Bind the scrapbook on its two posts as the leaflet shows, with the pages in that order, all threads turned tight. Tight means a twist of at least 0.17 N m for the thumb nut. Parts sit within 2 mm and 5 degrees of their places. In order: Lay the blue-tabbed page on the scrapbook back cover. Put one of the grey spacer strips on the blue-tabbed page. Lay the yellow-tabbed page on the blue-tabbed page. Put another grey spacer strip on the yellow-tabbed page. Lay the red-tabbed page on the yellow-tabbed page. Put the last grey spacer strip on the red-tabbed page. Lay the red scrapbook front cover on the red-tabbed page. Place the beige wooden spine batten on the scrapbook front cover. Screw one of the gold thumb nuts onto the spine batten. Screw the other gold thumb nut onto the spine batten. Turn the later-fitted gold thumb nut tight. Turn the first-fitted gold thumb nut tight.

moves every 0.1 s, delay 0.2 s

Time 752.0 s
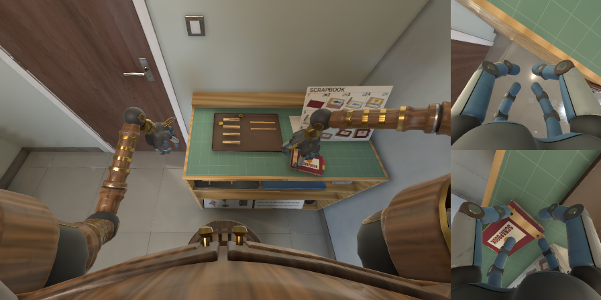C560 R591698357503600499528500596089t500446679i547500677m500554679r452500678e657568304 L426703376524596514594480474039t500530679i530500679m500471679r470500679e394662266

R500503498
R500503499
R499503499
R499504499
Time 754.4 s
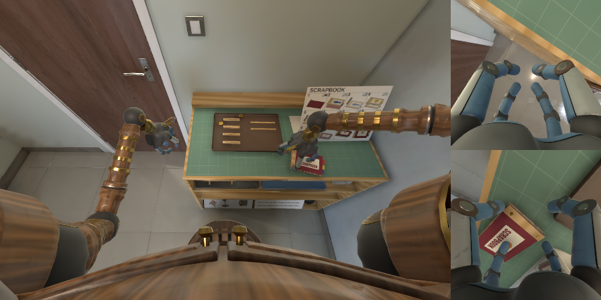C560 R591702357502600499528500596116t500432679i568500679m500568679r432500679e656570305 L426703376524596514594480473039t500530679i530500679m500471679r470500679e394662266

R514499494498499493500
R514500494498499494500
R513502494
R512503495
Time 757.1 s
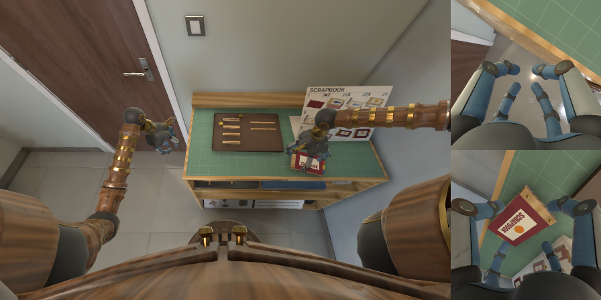C560 R600692354510599497527500596116t500432679i568500679m500568679r432500679e658559302 L426704376524596514594480473039t500530679i530500679m500471679r470500679e394662266

R499499500
hold
hold
hold
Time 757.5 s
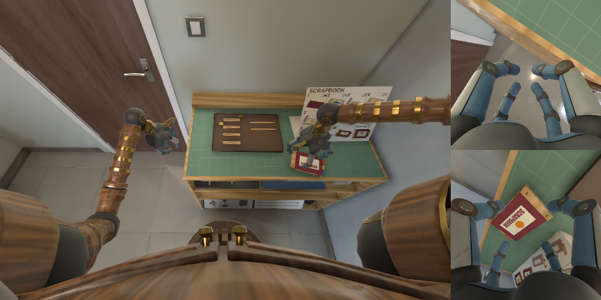C560 R600689354510599497527500596116t500432679i568500679m500568679r432500679e658558302 L426704376524596514594480473039t500530679i530500679m500471679r470500679e394662266

R486500506500495500500t500506500i494500500m500494500r506500500
R472500515500490501500t500511500i489500500m500489500r511500500
R461501522499485501500t500512500i488500500m500488500r512500500e476506537
R455501526498481501500t500512500i488500500m500488500r512500500
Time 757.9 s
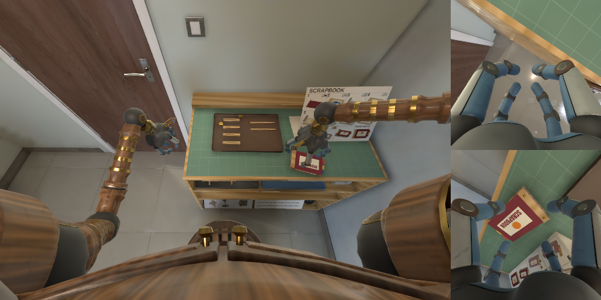C560 R594689358509600498520500598106t500438679i563500679m500563679r437500679e655560307 L426704377524596514594480473039t500530679i530500679m500471679r470500679e394662266

R451500528498477501500t500512500i488500500m500488500r512500500
R451500527499475502500t500512500i488500500m500488500r512500500e466508539
R451500527499474502500t500512500i488500500m500488500r512500500e463508538
R450500527499473502500t500512500i488500500m500488500r512500500e463508535
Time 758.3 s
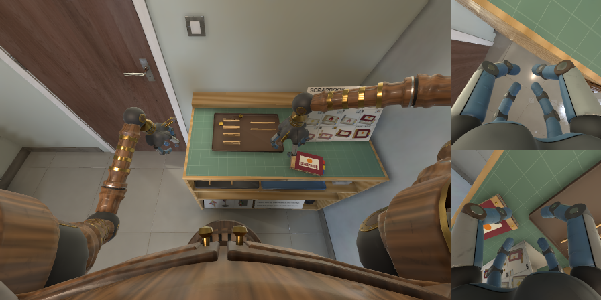C560 R574689370508600497486504599075t500454679i548500679m500548679r452500679e642562324 L426704376524596514594480474039t500530679i530500679m500471679r470500679e394662266

R450500528499471502500t500513500i488500500m500487500r512500500e461509533
R451501528499471502500t500506500i488500500m500488500r512500500e459509531
R451501528499471503500t500506500i495500500m500494500r506500500e459509528
R451501528500470503500t500503500i495500500m500495500r505500500
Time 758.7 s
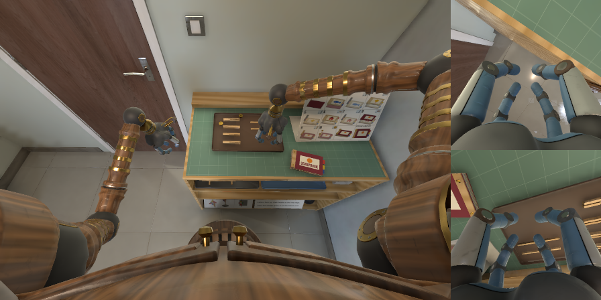C560 R552690382506600498445505584046t500468679i534500679m500534679r466500679e624565339 L426703376524596514594480474039t500530679i530500679m500471679r470500679e394662266

R452500528500470502500t500506498i494500497m500493497r506500497
R452500527500471502500t500501500i498500500m500498500r502500500e456512521
R451501527501472502500i499500500e455512519
R451501528501472502500m500502501e453513517
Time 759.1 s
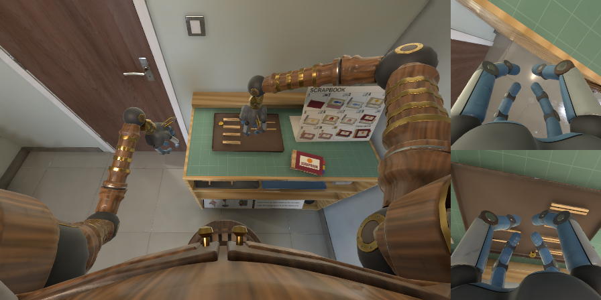C560 R530691395504600498414504551034t500473678i528500678m500527678r472500678e606569349 L426703376524596514594480473039t500530679i530500679m500471679r470500679e394662266

R451501528501473502500t500499500e452515514
R452500528501475502500e450515512
R454501527501477502500e450515509
R456501526502480502500e450516507
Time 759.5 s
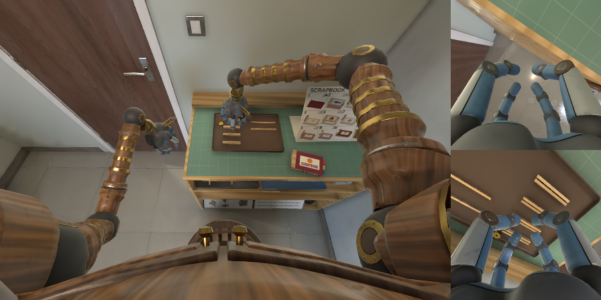C560 R508691408502600498401502512038t500471679i529500678m500529679r471500679e585575356 L426704376524596514594480473039t500530679i530500679m500471679r470500679e395662265

R463500522502485501500e456513503
R472500516502489501500e465511501
R486499509502494501500
hold
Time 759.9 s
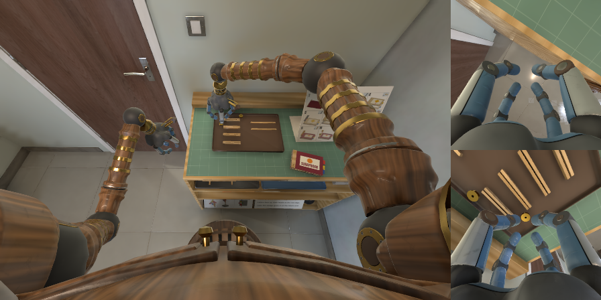C560 R491692417500600499401500487038t500471679i529500678m500529679r471500679e567580357 L427704376525596514594480474039t500530679i530500679m500471679r470500679e395662265

hold
hold
hold
hold
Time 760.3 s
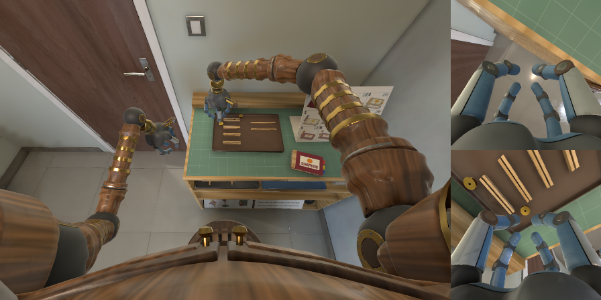C560 R490692418500600500401500485038t500471679i529500678m500529679r471500679e565580357 L427703376524596514594480473039t500530679i530500679m500471679r470500679e395662265

R506509495500508500500
R512519492500514500500
R511524493500512500500
R507522496500507500500e494514498
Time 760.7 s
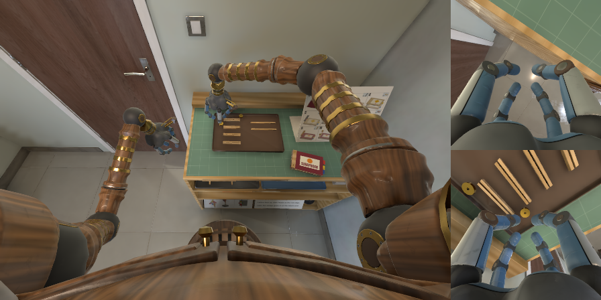C560 R493696417500600500400500496038t500471679i529500678m500529679r471500679e568583357 L427704376525596514594480474039t500530679i530500679m500471679r470500679e395662265

R503519497500503500500
R502513499
R500506499
hold
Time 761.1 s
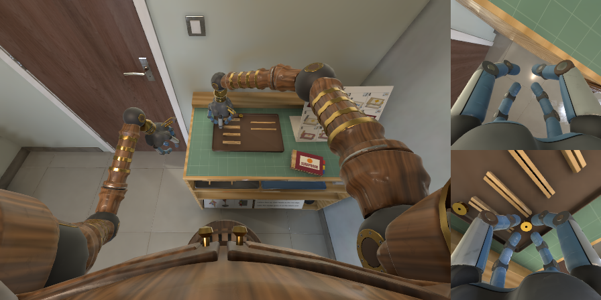C560 R494705416500600500400500503038t500471679i529500678m500529679r471500679e566587356 L426703376525596514594480474039t500530679i530500679m500471679r470500679e395662265

R501499498
hold
R501499499t500503500i498500500m500497500r503500500
Rt500508500i492500500m500492500r509500500
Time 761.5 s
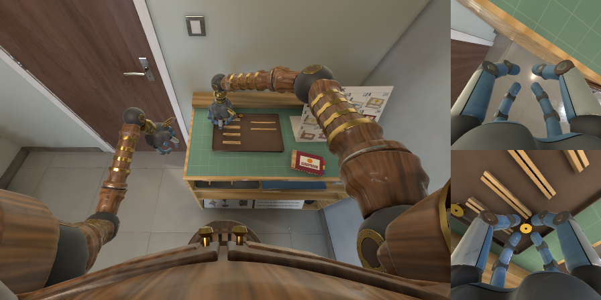C560 R494705416500600500400500503038t500471679i529500678m500529679r471500679e566588356 L426703376525596514594480473039t500530679i530500679m500471679r470500679e395662266

Rt500512500i489500500m500488500r513500500
Rt500506500i494500500m500495500r503500499
Rt500504498i495500497m500494497r507500496
Rt500506496i492500495m500490494r509500494
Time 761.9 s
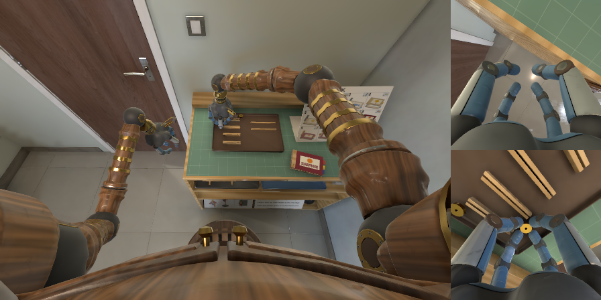C560 R494705416500600500400500503022t500480680i521500679m500521680r479500680e566588356 L426703376525596514594480473039t500530679i530500679m500471679r470500679e395662265

Rt500505496i494500496m500491495r508500496
Rt500505497m500493496r506500497
Ri495500498r505501498
hold
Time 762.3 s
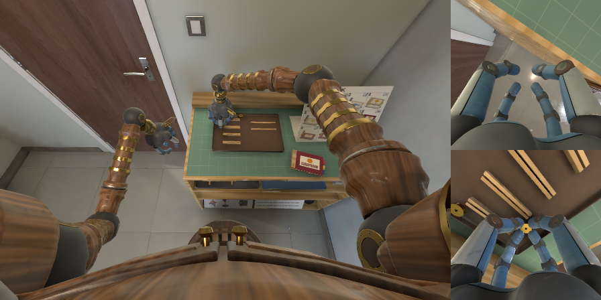C560 R494705416500600500400500503020t500480678i519500677m500520678r481499678e566588356 L426703376525596514594480473039t500530679i530500679m500471679r470500679e395662265

R501498499
R501495499
R501491499
R501486499
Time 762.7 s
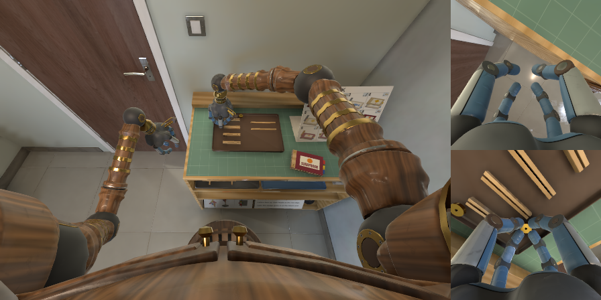C560 R494705416500600500400500503020t500480678i520500678m500520678r481500678e566587356 L426703376525596514594480473039t500530679i530500679m500471679r470500679e395662265

R501483499
R502480499
R502479499e502488502
R501486499i496500498m500496499r505500498
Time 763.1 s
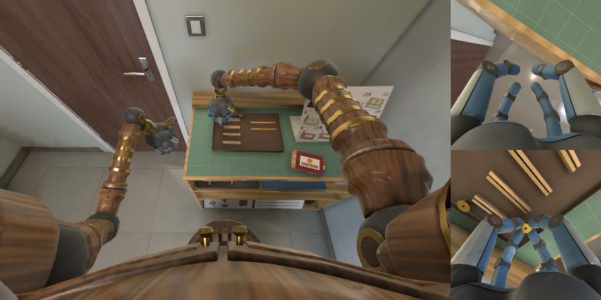C560 R494698416500600500400500503012t500484676i516500676m500515676r484500676e569583357 L426703376525596514594480473039t500530679i530500679m500471679r470500679e395662265

Rt500496503i504500503m500505504r497500503
Rt500499503i502500503m500503504r498500503
Rt500496502i505500502m500505502r496500502
Rt500502498i497500498m500496498r504500498
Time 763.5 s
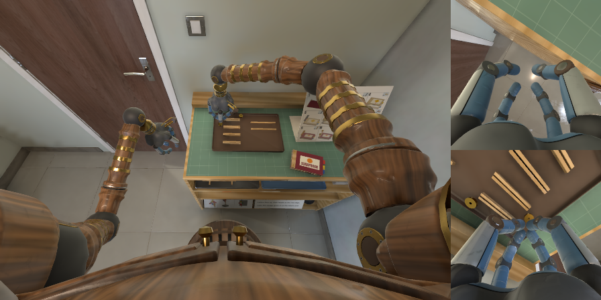C560 R494695416500600500400500503015t500483678i517500678m500517678r484500678e569581357 L426703376525596514594480473039t500530679i530500679m500471679r470500679e395662266

Rt500502500i499500500m500499500r501500500
Rt500502500i499500500m500498500r502500500
Rt500504499i495500498m500495498r505500498
Rt500506497i491500496m500491495r509500495
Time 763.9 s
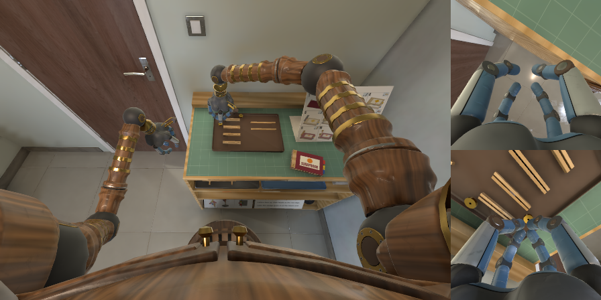C560 R494695416500600500400500503012t500484678i516500678m500516678r485500678e569581357 L426703376525596514594480473039t500530679i530500679m500471679r470500679e395662266

R500502498t500503498i495500497m500495497r505500497
R499506497t500494501i506500501m500506501r494500501
R499508497t500487502i514500503m500514503r485500503
R499508497t500486502i514500503m500515503r484500503
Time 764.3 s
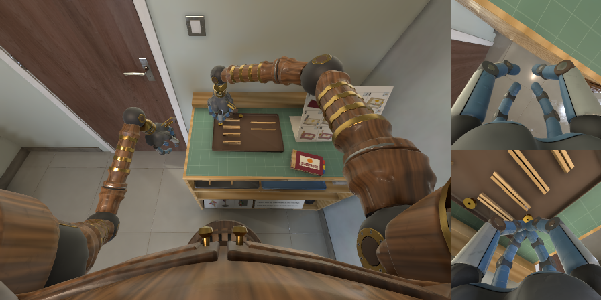C560 R494696416500600500400500503008t500486677i513500676m500513676r488500676e569582357 L426703376525596514594480473039t500530679i530500679m500471679r470500679e395662266

R500508498t500491501i510500502r489500502
R501509498
R501509498
R501509499
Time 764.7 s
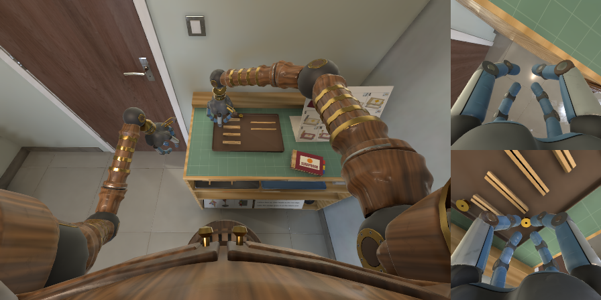C560 R493700415500600500400500503036t500472679i527500679m500527679r473500679e568585357 L426703376525596514594480473039t500530679i530500679m500471679r470500679e395662266

R501509499
R501510499
R501507499
hold
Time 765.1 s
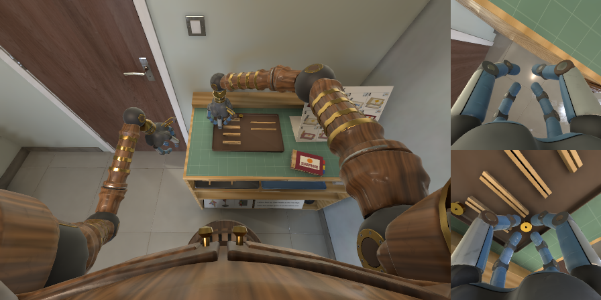C560 R493705415500600500400500503036t500472679i528500679m500527679r472500679e566588356 L426703376525596514594480473039t500530679i530500679m500471679r470500679e395662266

hold
Rt500504500i496500500m500498501r504500500
Rt500509500i491500500m500492501r510500500
Rt500509500i491500500m500493501r509500500
Rt500503498i494500497m500495497r506500497
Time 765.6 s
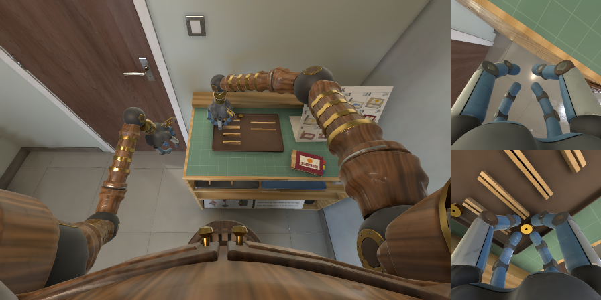C560 R493706415500600500400500503031t500474679i526500679m500525679r474500679e566589356 L426703376525596514594480473039t500530679i530500679m500471679r470500679e395662266

Rt500505497i492500495m500491494r509500494
Rt500506496i491500495m499489494r511500494
Rt500504498i494500498m499493497r507500497
Rt500504498
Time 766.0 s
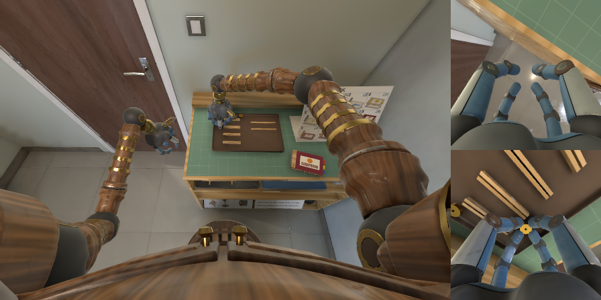C560 R493706415500600500400500503021t500480678i520500677m501520678r480500678e566589356 L426703376525596514594480473039t500530679i530500679m500471679r470500679e395662266

Rr507501497
hold
R501498498
R501494498e497496501
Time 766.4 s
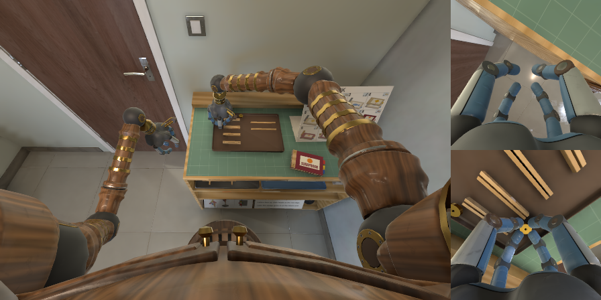C560 R493706415500600500400500503021t500480678i520500678m500520678r480499678e566589356 L426703376525596514594480473039t500530679i530500679m500471679r470500679e395662265

R501490499
R500485499
R501482499
R501479500
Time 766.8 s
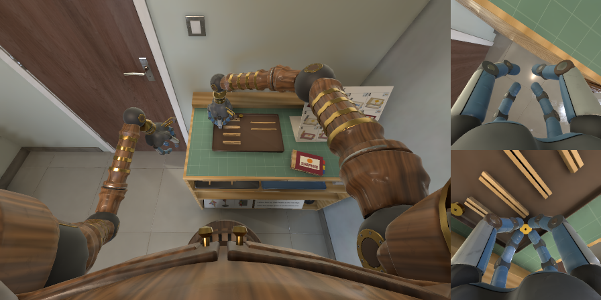C560 R493703415500600500400500503021t500480678i520500678m500520678r480499678e567586356 L426703376525596514594480473039t500530679i530500679m500471679r470500679e395662265

R502480499
R502488499
R501496499
hold
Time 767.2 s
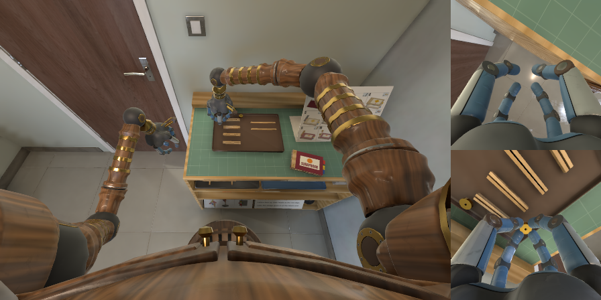C560 R493695415500600500400500503021t500480678i520500678m500520678r480499678e570582357 L426703376525596514594480473039t500530679i530500679m500471679r470500679e395662265

hold
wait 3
R502498498i494499496m499494497
hold
hold
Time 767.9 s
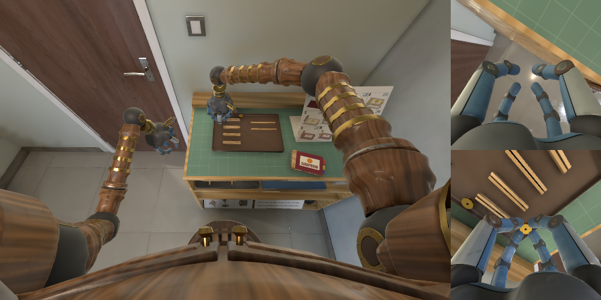C560 R493695415500600500400500503021t500480678i520500678m500520678r480499678e570582357 L426703376525596514594480473039t500530679i530500679m500471679r470500679e395662265

hold
R515499492500494500500e513496499
R530499483500487500500e531492497
R543498477500480501500t500505498i494499498r508501496e545491494
